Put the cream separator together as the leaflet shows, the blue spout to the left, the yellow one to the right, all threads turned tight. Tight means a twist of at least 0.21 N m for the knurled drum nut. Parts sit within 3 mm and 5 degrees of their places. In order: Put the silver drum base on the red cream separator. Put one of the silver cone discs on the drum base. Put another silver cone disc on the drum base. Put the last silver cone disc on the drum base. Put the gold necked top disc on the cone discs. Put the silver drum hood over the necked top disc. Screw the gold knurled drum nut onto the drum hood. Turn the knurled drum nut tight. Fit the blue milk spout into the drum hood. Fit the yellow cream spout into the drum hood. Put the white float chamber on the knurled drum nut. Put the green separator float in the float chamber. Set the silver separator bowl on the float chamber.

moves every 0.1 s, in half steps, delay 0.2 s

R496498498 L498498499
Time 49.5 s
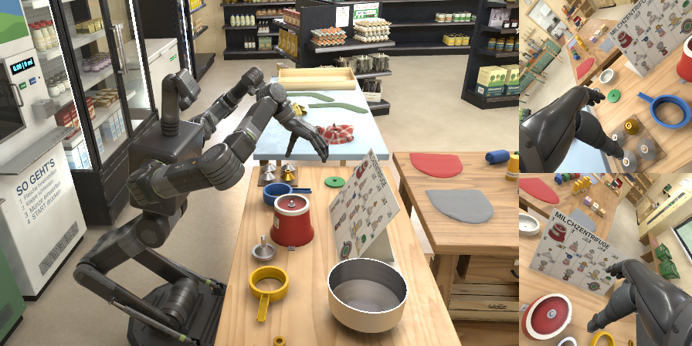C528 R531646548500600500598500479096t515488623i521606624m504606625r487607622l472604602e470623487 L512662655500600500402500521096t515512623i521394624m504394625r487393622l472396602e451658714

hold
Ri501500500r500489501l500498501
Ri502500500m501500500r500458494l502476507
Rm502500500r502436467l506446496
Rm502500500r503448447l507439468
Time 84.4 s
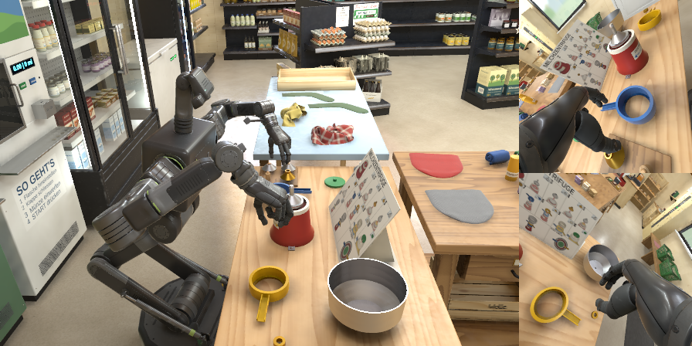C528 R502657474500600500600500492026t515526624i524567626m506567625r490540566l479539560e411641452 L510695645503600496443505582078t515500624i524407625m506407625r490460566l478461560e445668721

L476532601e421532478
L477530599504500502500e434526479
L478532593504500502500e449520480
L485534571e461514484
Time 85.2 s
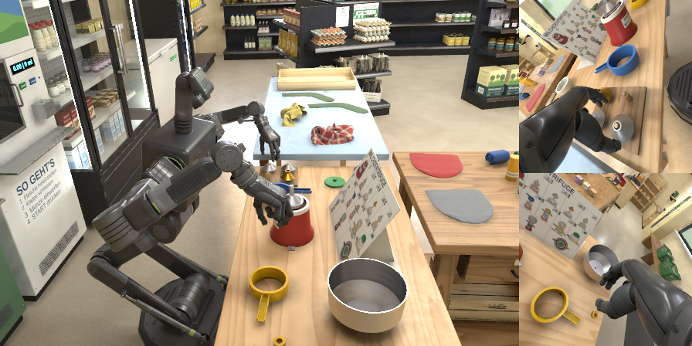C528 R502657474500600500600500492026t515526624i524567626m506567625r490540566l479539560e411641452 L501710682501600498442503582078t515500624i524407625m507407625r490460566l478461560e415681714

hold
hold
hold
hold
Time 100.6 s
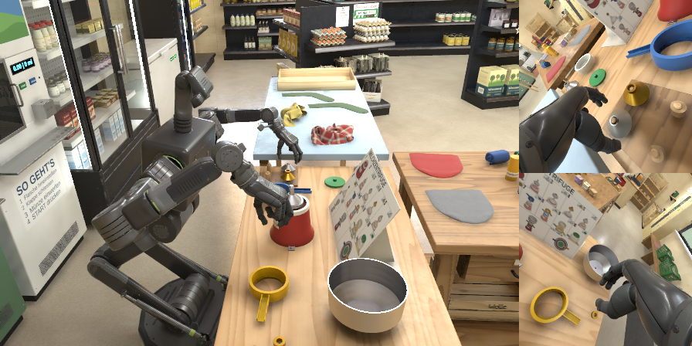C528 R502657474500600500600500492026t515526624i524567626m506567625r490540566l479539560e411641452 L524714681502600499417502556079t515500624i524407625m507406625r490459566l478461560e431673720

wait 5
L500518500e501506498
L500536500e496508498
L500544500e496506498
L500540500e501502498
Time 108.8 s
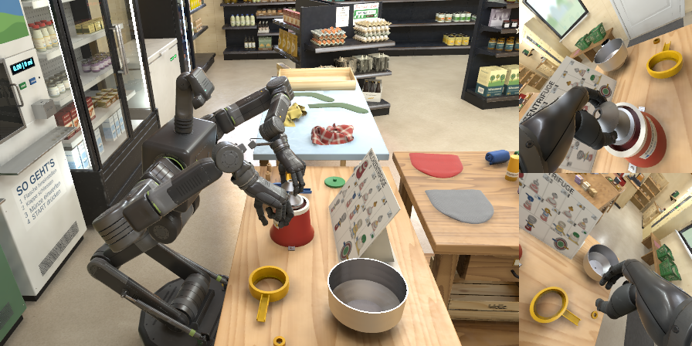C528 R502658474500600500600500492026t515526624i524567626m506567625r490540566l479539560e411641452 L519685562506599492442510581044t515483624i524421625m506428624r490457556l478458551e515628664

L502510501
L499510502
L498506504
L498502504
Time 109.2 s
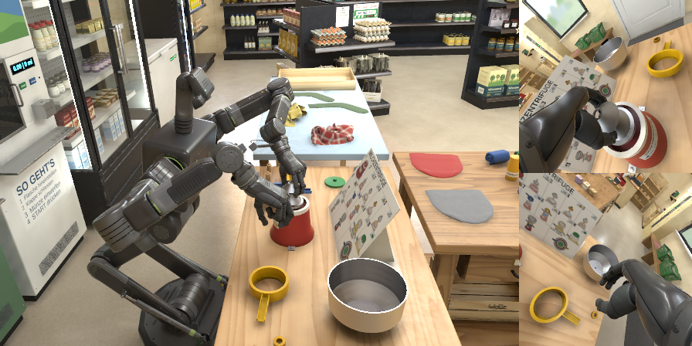C528 R502658474500600500600500492026t515526624i524567626m506567625r490540566l479539560e411641452 L520687562506600492442510581044t515483624i524421625m506428624r490457556l478458551e515629664

L499500502
L499500502
L499500502e499496497
L499500502e499496497
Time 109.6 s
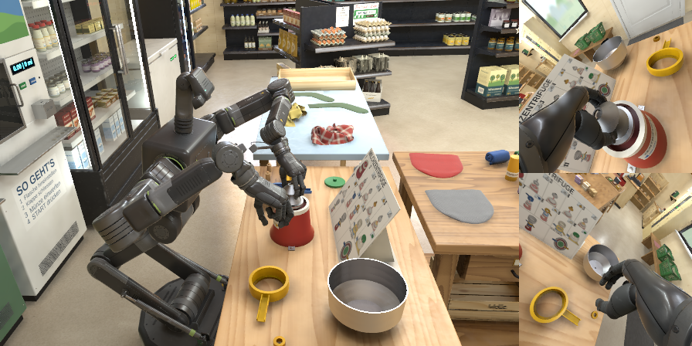C528 R502658474500600500600500492026t515526624i524567626m506567625r490540566l479539560e411641452 L520689562506600492442510581044t515483624i524421625m506428624r490457556l478458551e516630664

L499500502e499496497
L498502504e499498497
Le499498497
hold
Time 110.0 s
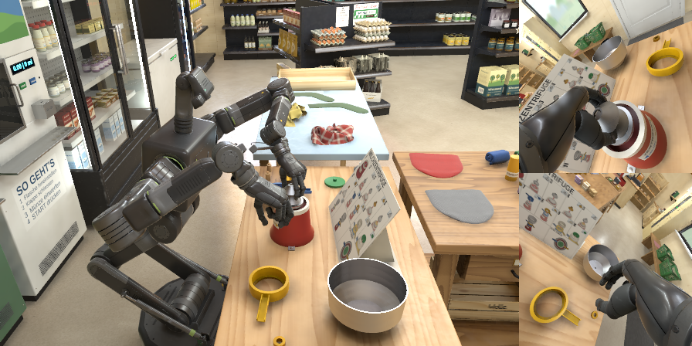C528 R502658474500600500600500492026t515526624i524567626m506567625r490540566l479539560e411641452 L520689562506599492442510581044t515483624i524421625m506428624r490457556l478458551e516629663

hold
hold
hold
L499500502
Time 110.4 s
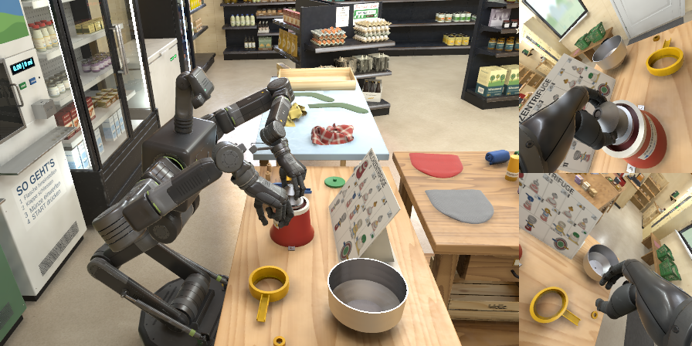C528 R502658474500600500600500492026t515526624i524567626m506567625r490540566l479539560e411641452 L520689562506599492442510581044t515483624i524421625m506428624r490457556l478458551e516629663

Lt501492500i499507500m500501500
L499502502t500497500i500502500
L499502502t500501500i500499500m500499500
L499504502t500501500i500499500m500499500
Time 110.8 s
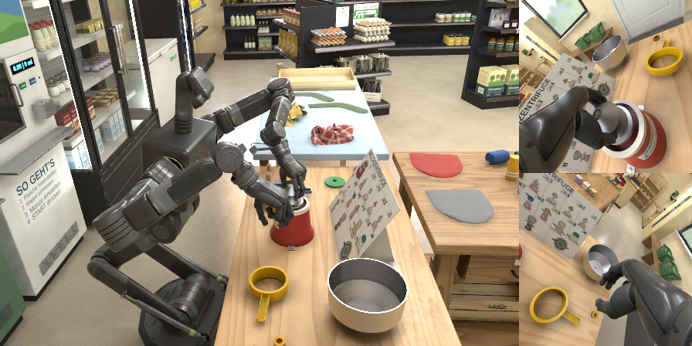C528 R502658474500600500600500492026t515526624i524567626m506567625r490540566l479539560e411641452 L520690562506599492442510581045t515484624i524421625m506428624r490457556l478458551e516629663

L498504504t500501500i500499500m500498500
L498504504t500501500i500498500m500497500
L499504502t501505500i500495500m500492500r500501501l500501501
Lt501512500i499489500m500483501r500503503l500500503
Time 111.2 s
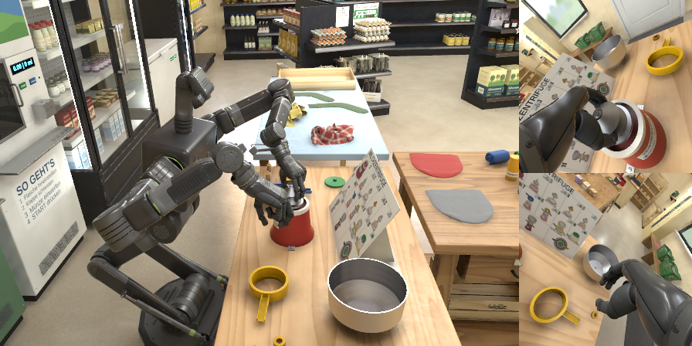C528 R502658474500600500600500492026t515526624i524567626m506567625r490540566l479539560e411641452 L520691562506599492442510581049t515487624i524419625m506425624r490457556l478458551e516630663

Lt501517500i499488500m500479500r500502506l500501503
Lt500511500m500488501l501502506
L498494504t500503500i500498500m500497500r500500503
L498470504r500500502l500500503
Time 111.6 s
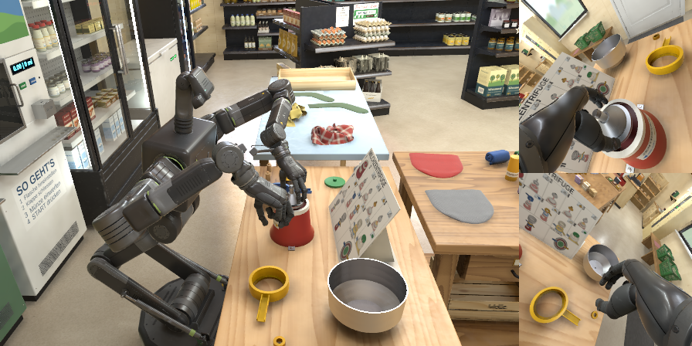C528 R503658474500600500600500492026t515526624i524567626m506567625r490540566l479539560e411641452 L520692562506600492442510581079t516500624i523407626m507406625r490460560l478459554e516630663

L498440504r500500502l500500502
L498414508r500500502
L498408521t500497500i500502500m500503500r500500503l501501502
L500444556502500501500t500492500i500508500m500509500e468482556
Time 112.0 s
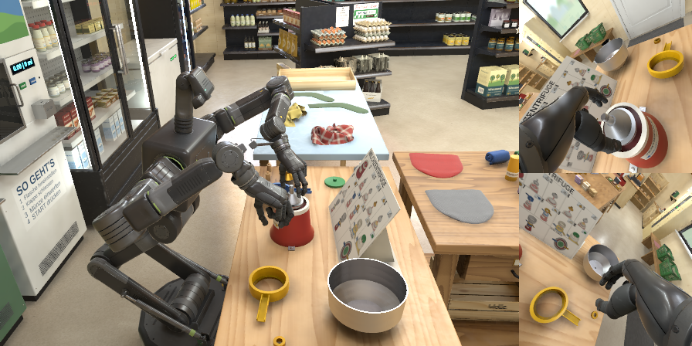C528 R503658474500600500600500492026t515526624i524567626m506567625r490540566l479539560e411641452 L520683562506599492442510581079t515501624i524407626m507406625r490460563l478460558e515627664

L501492589503500504500t500488500i500511500m500512500e466512586
L502520607503500504500t499488500i500511500m500512500e463538600
L501530609t499489500i500511500m500512500e456548601
L500534606504500502500t500490500i500506500m500505500e449550593
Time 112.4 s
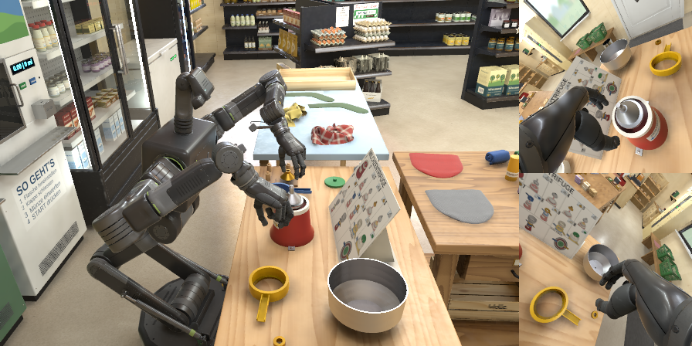C528 R502658474500600500600500492026t515526624i524567626m506567625r490540566l479539560e411641452 L520675576505600493442509581061t516491625i524416626m507416625r490460566l479461560e508624676

L499534604t500498500i500505500m500505500e439554590
L500534606504502502500t500498500i500504500e427560590
L500534606504502502500i500501500m500501500
L500534606504500502500t500494499i500503499m500502499r500500499l500499499
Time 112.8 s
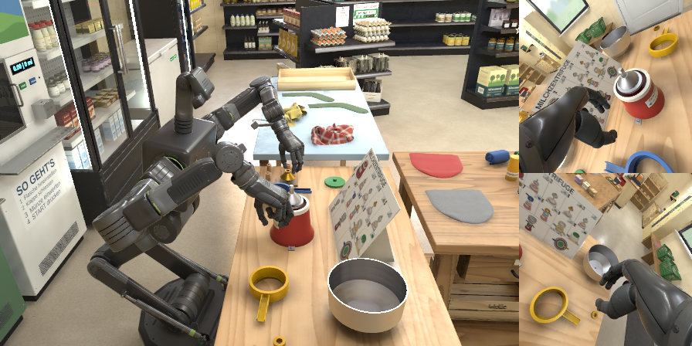C528 R502658474500600500600500492026t515526624i524567626m506567625r490540566l479539560e411641452 L520682599504600494442507581043t515483625i524424626m506425625r490460566l479461560e497635698

L501534605504500502500t500499500i500501500m499500500r499500500
L501532605504500502500t500496500i500503500m500502500l500500499
L499532604505500503500t500501500i500500501m500500501r500500501l500500501
L499532604
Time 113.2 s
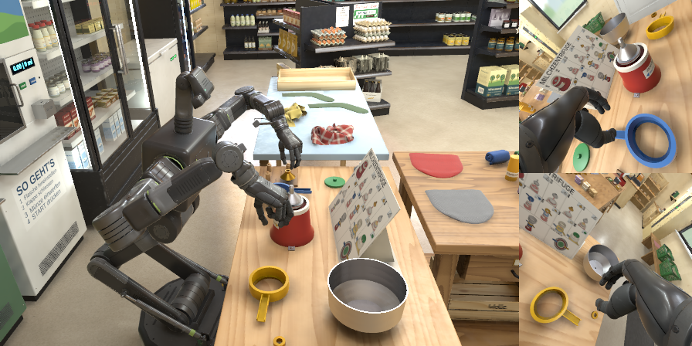C528 R502657474500600500600500492026t515526624i524567626m506567625r490540566l479539560e411641452 L521690622502600496442505581038t515480624i523427625m506426625r490460565l479460559e477650714

L502532603504500502500t500501500i500499500e414548518
L502532603504500502500e421544512
L502534598504500502500e432540505
L501538580
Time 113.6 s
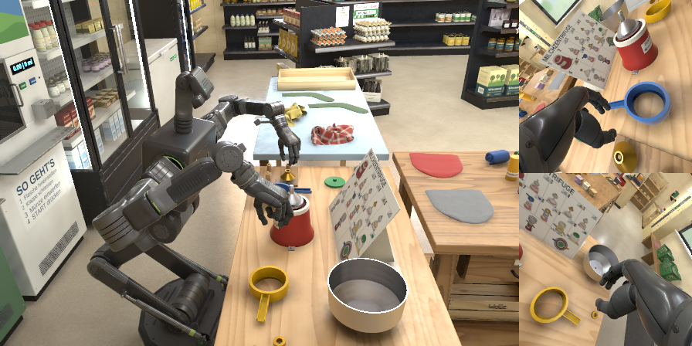C528 R502657474500600500600500492026t515526624i524567626m506567625r490540566l479539560e411641452 L521697644501600498442502581038t515480624i524427626m506427625r490460566l479461560e457661721

L500538555
L501536528
L502530510502500501500
L500516500
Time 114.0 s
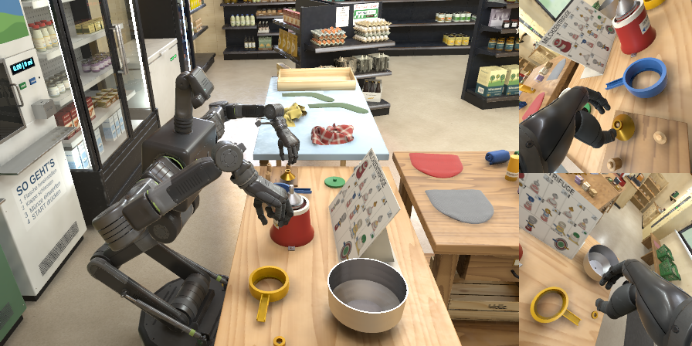C528 R502657474500600500600500492026t515526624i524567626m506567625r490540566l479539560e411641452 L521706660500600499442501581038t515480624i524427626m506427626r490460566l479461560e445668721

hold
hold
hold
hold
hold
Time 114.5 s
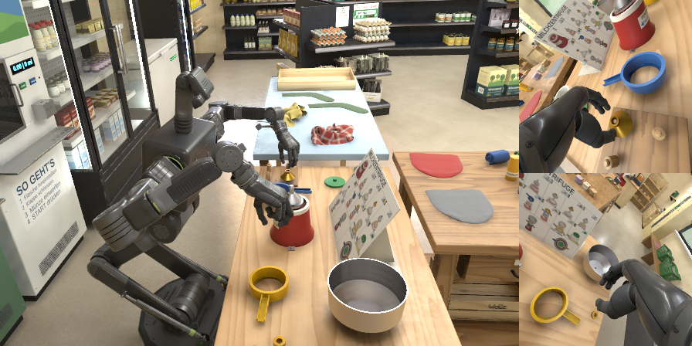C528 R502657474500600500600500492026t515526624i524567626m506567625r490540566l479539560e411641452 L521709660500600500442500581038t515480624i524427626m506427626r490460566l479461560e444668721

L502498496
hold
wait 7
L500520500
L500540500t500497500i500503500m500503500
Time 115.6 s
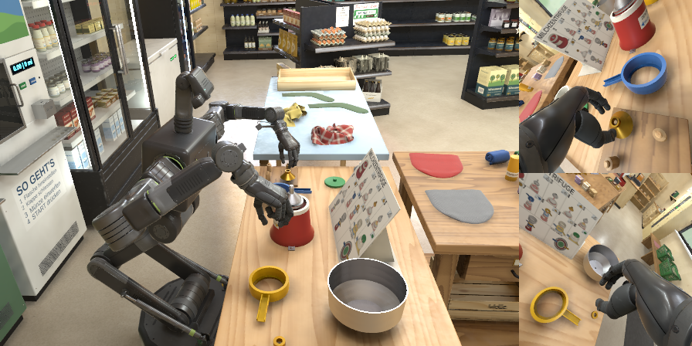C528 R502657474500600500600500492026t515526624i524567626m506567625r490540566l479539560e411641452 L521709660500600500442500581038t515480624i524427626m506427626r490460566l479461560e444668721

L499542502t500495500i500506500m500505500
L499532502t500495500m500505500
L498516499t500496500i500506500m500506500
Lt500496500i500506500m500505500
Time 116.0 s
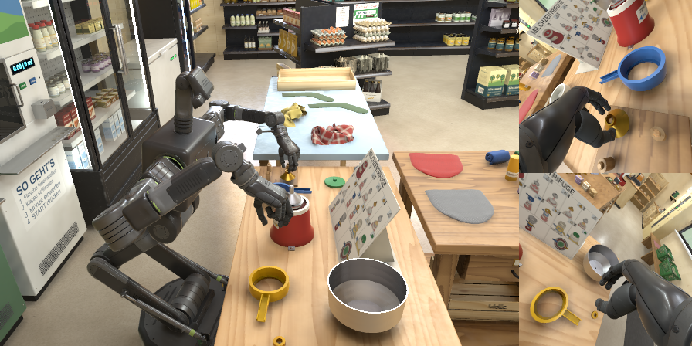C528 R502657474500600500600500492026t515526624i524567626m506567625r490540566l479539560e411641452 L521715660500600500442500581033t515478624i524429626m506429626r490460566l479461560e444667722

L500500500t500496500i500506500m500506500
Lt500496500i500506500m500506500
Lt500496500i500506500m500506500
Lt500498499i500502499m500502499l500500499
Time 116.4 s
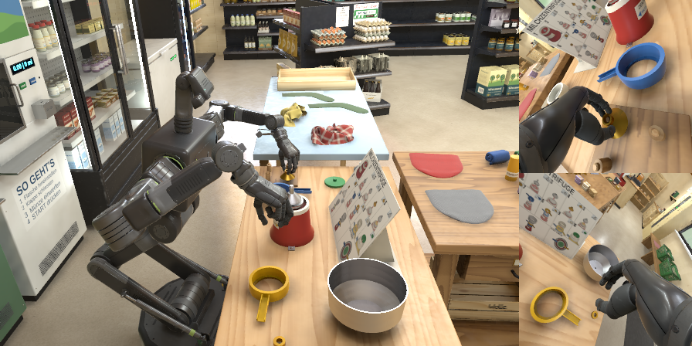C528 R502657474500600500600500492026t515526624i524567626m506567625r490540566l479539560e411641452 L521718660500600500442500581021t515473624i524437626m506436626r490460566l479461560e444667722

Lt500493498i499503498m500503497r500500498l500500498
Lt501490497i499504498m500505497r500500497l501500497
L499494502t501490497i499505498r500500497
L500472500t501489497i499506498m500507498r500500497l501499497e501508498
L499446497t501492498m499506498r500500497e503508499
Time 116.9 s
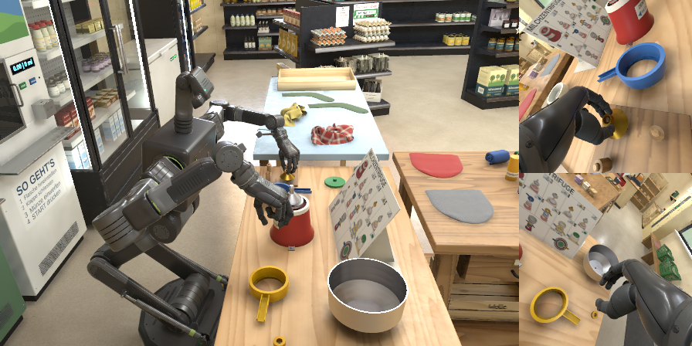C528 R502657474500600500600500492026t515526624i524567626m506567625r490540566l479539560e411641452 L521718660500600499442500581018t515471624i524439625m506437625r490460565l479461558e444667722

L498426483500498500500t501493499i499505499r500500497l500500498e513498500
L499418463502494501500r500500497l500500498e531490501
L501426439500488500500m500504498l500500498
L499440420500482500500t501490497i499505498r500499497l500499498
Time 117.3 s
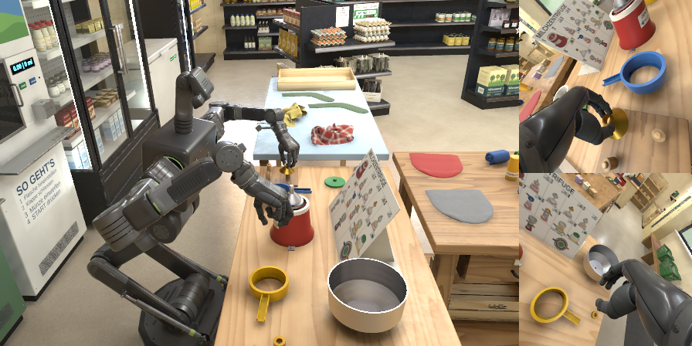C528 R502657474500600500600500492026t515526624i524567626m506567625r490540566l479539560e411642452 L521708659500600499441500581017t515471624i524439625m506438625r490460561l479460555e444668721

L498448410500480500500l500499498
L499450409500482500500t500489497i499506498l500499498
L499450409500482500500m500505498r499499498
L498450410500480500500
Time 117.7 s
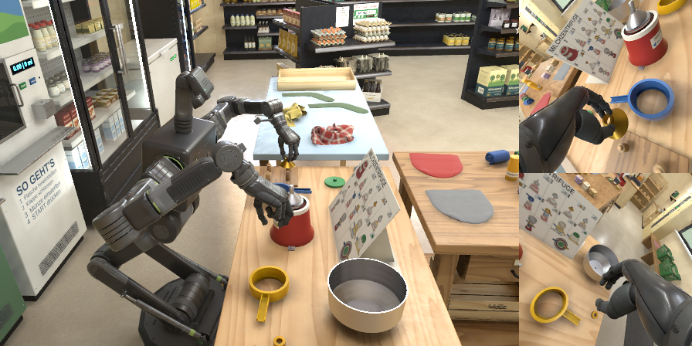C528 R502657474500600500600500492026t515526624i524567626m506567625r490540566l479539560e411641452 L521694643500600500432500573017t515471624i524439625m506438625r490459558l479459553e458661721

L498450410497480501500r500499499
L498450410497482501500e590422441
L498450410498482499500r500498499e585412425
L497450412500480500500
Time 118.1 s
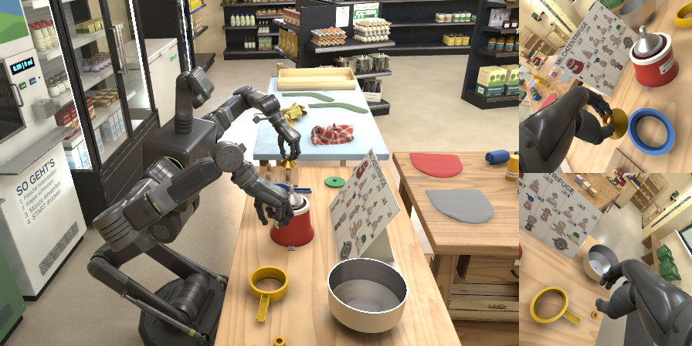C528 R502657474500600500600500492026t515526624i524567626m506567625r490540566l479539560e411641452 L521683623500600500423500563017t515470624i524439625m506438625r490459556l478459551e479648713

L497450412500480500500
L496448410498480499500
L496456410498480499500
L497464408498482499500e538432391
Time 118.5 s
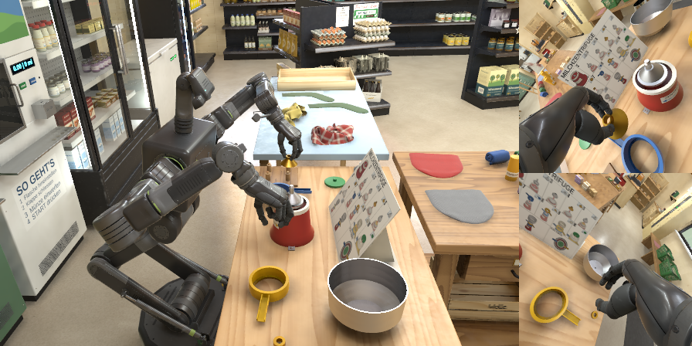C528 R502658474500600500600500492026t515526624i524567626m506567625r490540566l479539560e411641452 L520673603500600501414500552017t515470624i524439625m506438625r490457556l478459551e496629695

L498478402500482500500e531438381
L496492401500480500500e526450378
L495506402498480499500
L497514412498482499500
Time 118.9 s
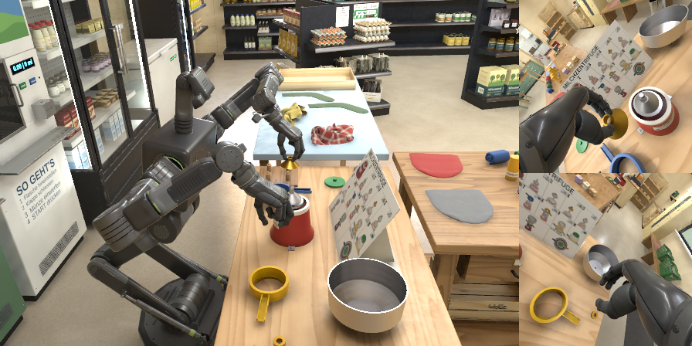C528 R502657474500600500600500492026t515526624i524567626m506567625r490540566l479539560e411641452 L520665583500600500408500539017t515470624i524439625m506438625r490457556l478459551e505615672

L497528437498488499500
L498536465498494499500
L499536486
L498528499
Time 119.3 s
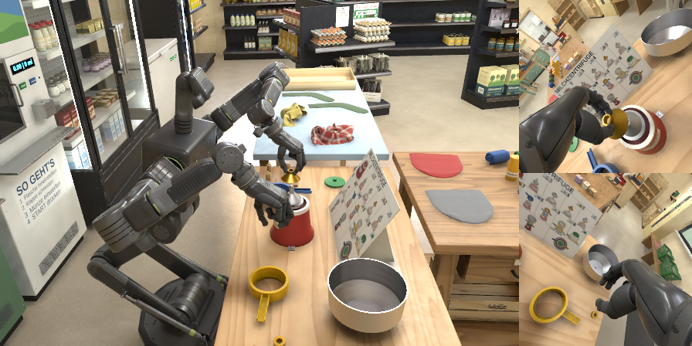C528 R502658474500600500600500492026t515526624i524567626m506567625r490540566l479539560e411641452 L520669564500600500404500526017t515470624i524439625m506438625r490457556l478459551e509610649

L498514504
hold
hold
hold
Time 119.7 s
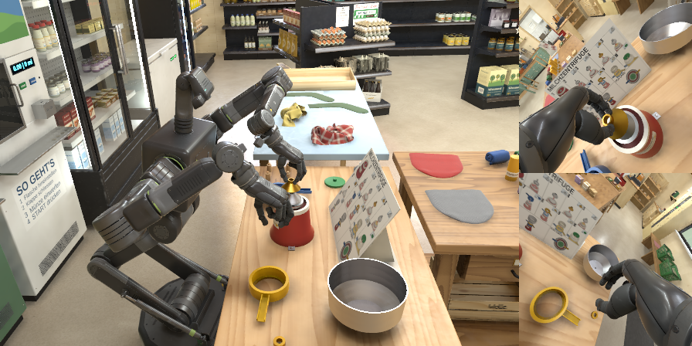C528 R503658474500600500600500492026t515526624i524567626m506567625r490540566l479539560e411641452 L520675562500600500403500526017t515470624i524439625m506438625r490457556l478459551e511613645

hold
L498496504500498500500
Le495492497
L498496504
L498498504
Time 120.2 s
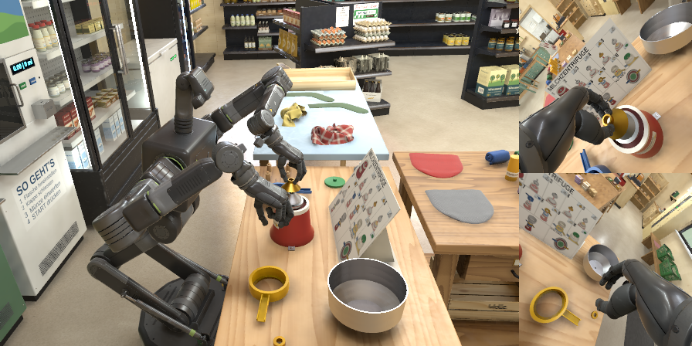C528 R502658474500600500600500492026t515526624i524567626m506567625r490540566l479539560e411641452 L520675562500600500403500525017t515470624i524439625m506438625r490457556l478459551e511613645

hold
hold
Lt502489497m500505499
hold
hold
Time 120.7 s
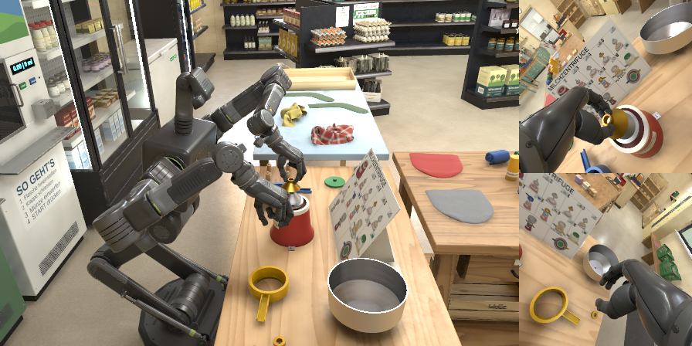C528 R502658474500600500600500492026t515526624i524567626m506567625r490540566l479539560e411641452 L520675562500600500403500525017t515470624i524439625m506438625r490457556l478459551e511612645

hold
hold
L499500502
L499504502502500496500
L499508502505500496500
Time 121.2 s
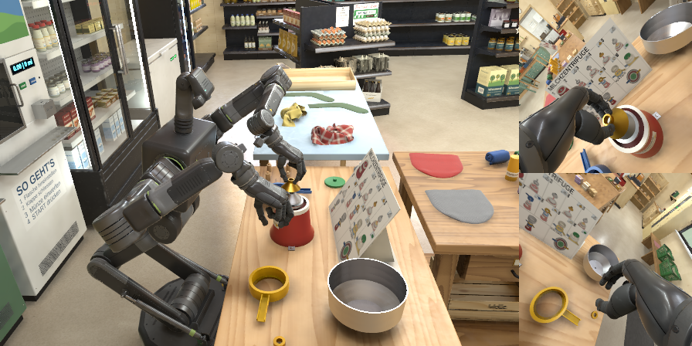C528 R502658474500600500600500492026t515526624i524567626m506567625r490540566l479539560e411641452 L520675562500600500403500525017t515470624i524439625m506438626r490457556l478459551e511612645

L497508501505500496500
L497508501502500496500
L499510502
L498510504
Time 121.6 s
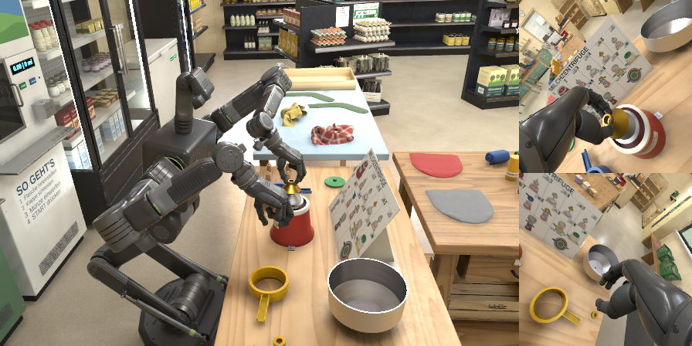C528 R502658474500600500600500492026t515526624i524567626m506567625r490540566l479539560e411641452 L520677562502600502403502525017t515470624i524439625m506438626r490457556l478459551e511612643

L498510504
L499510502
L499510502
L499508502
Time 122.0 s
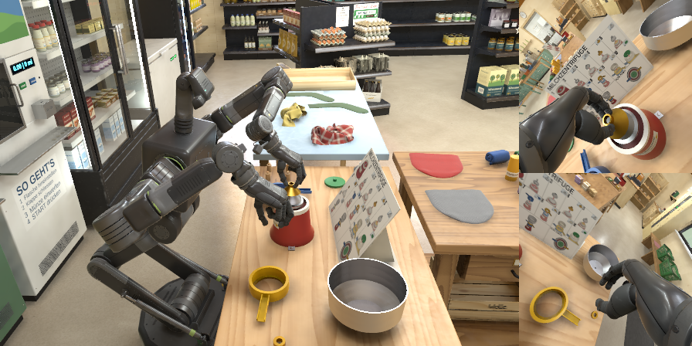C528 R502658474500600500600500492026t515526624i524567626m506567625r490540566l479539560e411641452 L520680562503600503403502525017t515470624i524439625m506438626r490457556l478459551e511613643

L496508503
L496510503
L499510502
L499510502
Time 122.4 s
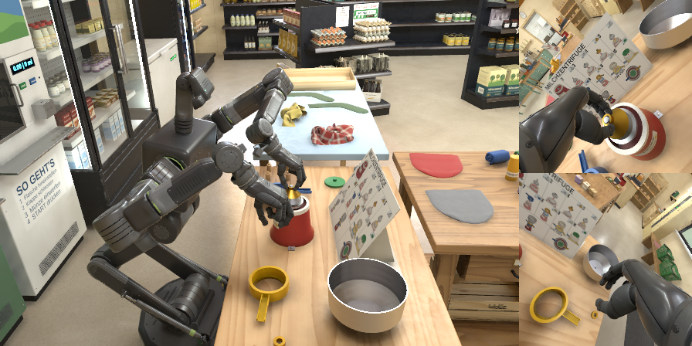C528 R502658474500600500600500492026t515526624i524567626m506567625r490540566l479539560e411641452 L520682562503600503403502525017t515470624i524439625m506438626r490457556l478459551e512614642

L499508502
L498506504
hold
hold
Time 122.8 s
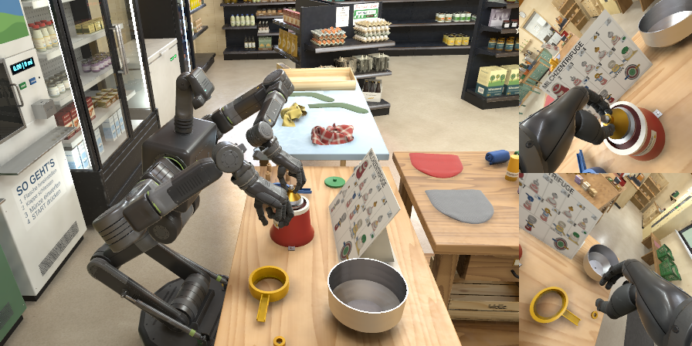C528 R502658474500600500600500492026t515526624i524567626m506567625r490540566l479539560e411641452 L520685562503600503403502525017t515470624i524439625m506438626r490457556l478459551e513615641

L499500502t500493499i499504499m500503499
L499502502t500498500i500501500m500501500
Lt500501500i500499500m500499500
L498496504i500498500m500498500
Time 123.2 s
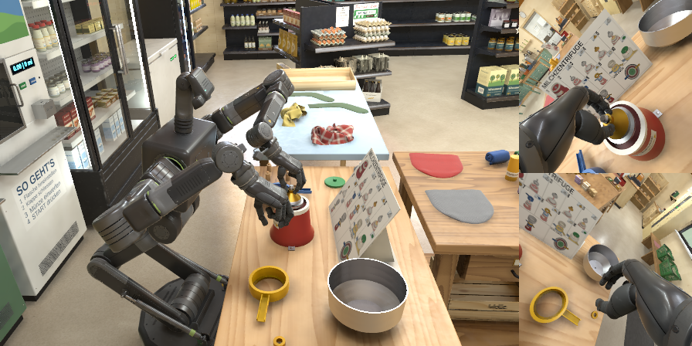C528 R502658474500600500600500492026t515526624i524567626m506567625r490540566l479539560e411641452 L520685562503600503403503525017t515471624i524439625m506438626r490457556l478459551e513615641

L498474504t500501500i500498500m500498500
L502448505t500502500i500497500m500497500e484476512
L514434521t500506500i500493500m500493500r500501502l500501502e482474534
L529438543t500502500i500497500m500497500r500502504e484484555
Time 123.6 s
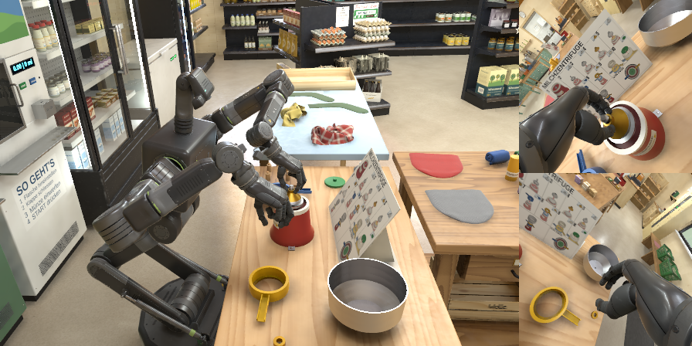C528 R503658474500600500600500492026t515526624i524567626m506567625r490540566l479539560e411641452 L520683562503600503403502525021t515472624i524437626m506436626r490457556l478459551e512615642

L545472565t500506500i500493500m500494500r500501503l500502505e495508574
L558506578t500508500i500491500m500492500r500501506l500501503e501528584
L563524581t500507500r500501505e501536584
L562522580r500500504l501500502e494536583
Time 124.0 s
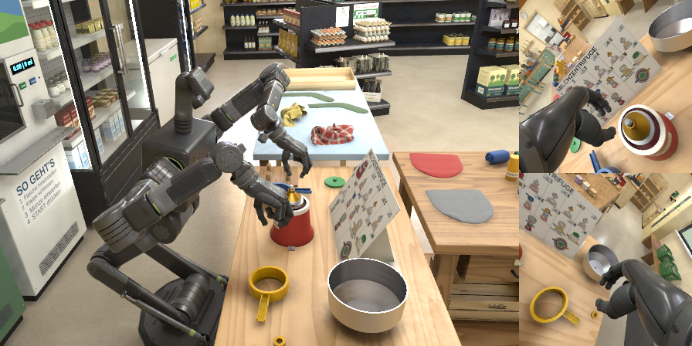C528 R502658474500600500600500492026t515526624i524567626m506567625r490540566l479539560e411641452 L526672570503600502403503525030t515476624i524432626m506431626r490459559l478460554e510612653

L559522581500500500500r500500502e490538578
L559522581r500500502e487542575
L562520583l500500502e483542570
L561524585499500502500e477538569
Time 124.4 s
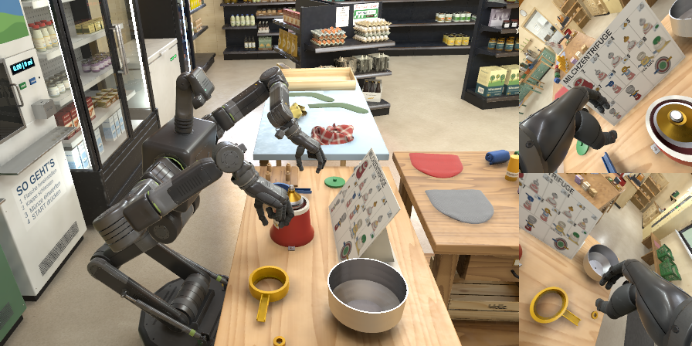C528 R503658474500600500600500492026t515526624i524567626m506567625r490540566l479539560e411641452 L539678587503600502403502525045t515483624i524423626m506423626r490459564l479461557e509620672

L561522585r500500501
L562522583l500500501
L561522582
L562522583
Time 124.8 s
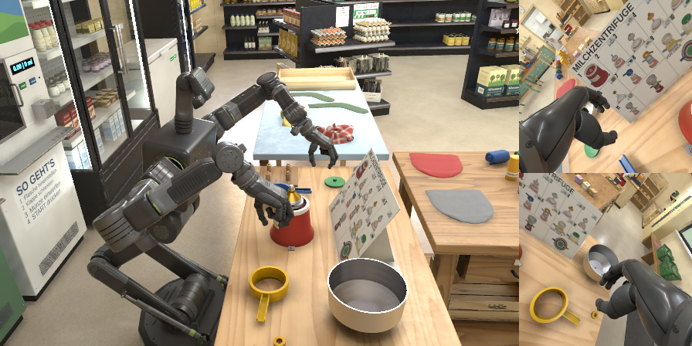C528 R503658474500600500600500492026t515526624i524567626m506567625r490540566l479539560e411641452 L553683605502600502403501525045t515483624i524423626m506423626r490459566l478461559e504629686

L562522583498500499500e480528533
L562522583e481520528
L559522581500500500500
L561522582
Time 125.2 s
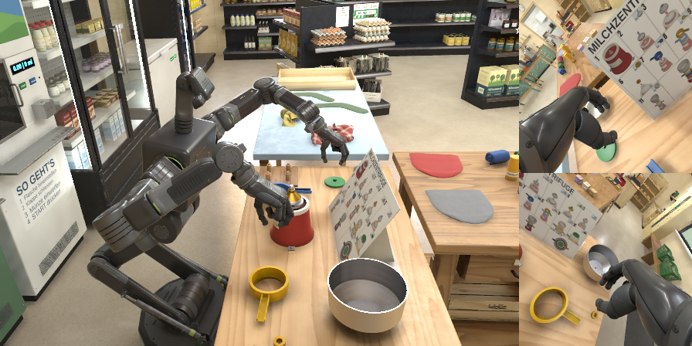C528 R503657474500600500600500492026t515526624i524567626m506567625r490540566l479539560e411641452 L567688622501600501403501525045t515483624i524423626m506423626r490459566l478461559e500637695

L562522583
L560520579498500499500
L561522582
L562522580500500500500e511514492
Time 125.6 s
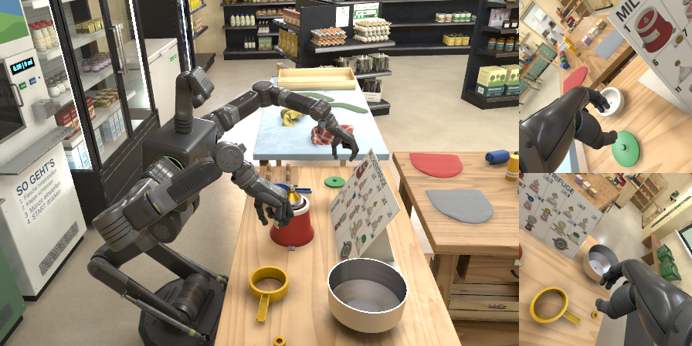C528 R503658474500600500600500492026t515526624i524567626m506567625r490540566l479539560e411641452 L580694640501600501403500525045t515483624i524423626m506423626r490459566l478461559e498641698

L562522580500500500500e520510483
L562520580
L558522578500500500500
L555522575
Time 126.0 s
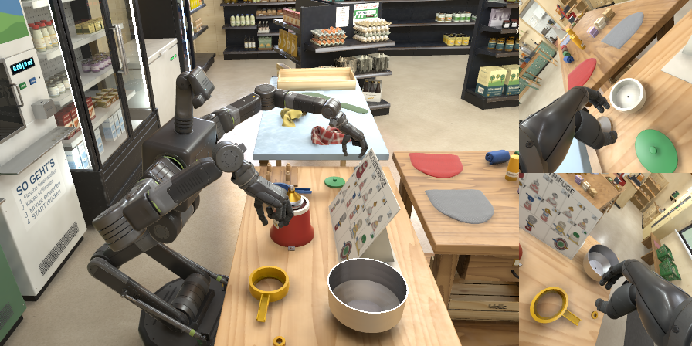C528 R503658474500600500600500492026t515526624i524567626m506567625r490540566l479539560e411641452 L594699658500600500403500525045t515483624i524423626m506423626r490459566l478461559e500645697

L543528559
L529534540
L514530521
L503524506
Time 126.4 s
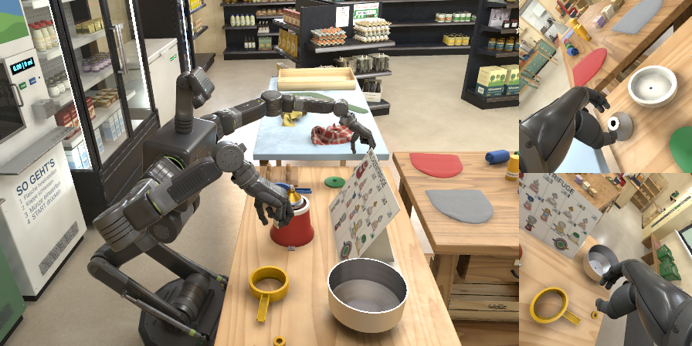C528 R503657474500600500600500492026t515526624i524567626m506567625r490540566l479539560e411641452 L606705673499600500403499526045t515483624i524423626m506423626r490459566l478461559e506650691

L500512500
L498502499
hold
L497498501
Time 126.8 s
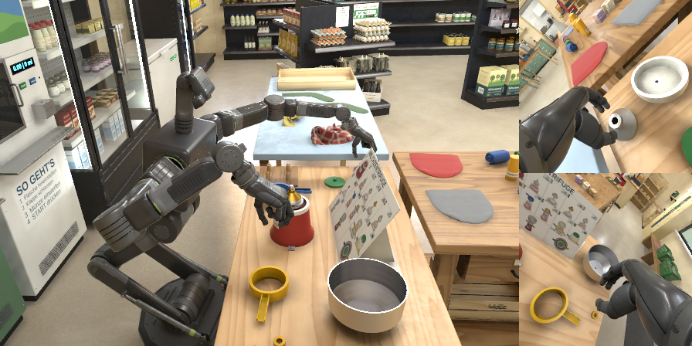C528 R503657474500600500600500492026t515526624i524567626m506567625r490540566l479539560e411641452 L608711676500600500403500526045t515483624i524423626m506423626r490459566l478461559e508654689

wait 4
L496496498
hold
hold
L498498499
